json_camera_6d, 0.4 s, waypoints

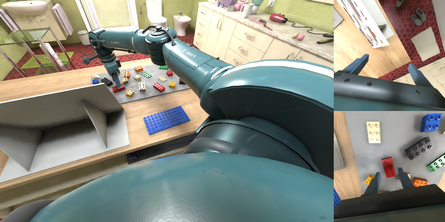R -261 -152 657, 1 64 77, -54 -64 54, 48. L -592 -8 196, 0 65 76, -46 67 -58, 110. Base. Head -48 49. Camera 460, 0 -65 -76
{"right": {"position": [-0.261, -0.152, 0.657], "rotation": [-0.839, 0.424, -0.342, -0.545, -0.642, 0.540], "gripper": 0.048}, "left": {"position": [-0.592, -0.008, 0.196], "rotation": [0.889, 0.350, -0.295, -0.457, 0.675, -0.579], "gripper": 0.110}, "base": [0.000, 0.000, 0.000], "head": [-0.838, 0.862]}

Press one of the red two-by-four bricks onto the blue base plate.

{"right": {"position": [-0.262, -0.143, 0.666], "rotation": [-0.838, 0.424, -0.343, -0.546, -0.642, 0.539], "gripper": 0.048}, "left": {"position": [-0.592, -0.009, 0.196], "rotation": [0.889, 0.350, -0.295, -0.457, 0.675, -0.579], "gripper": 0.110}, "base": [0.000, 0.000, 0.000], "head": [-0.837, 0.861]}
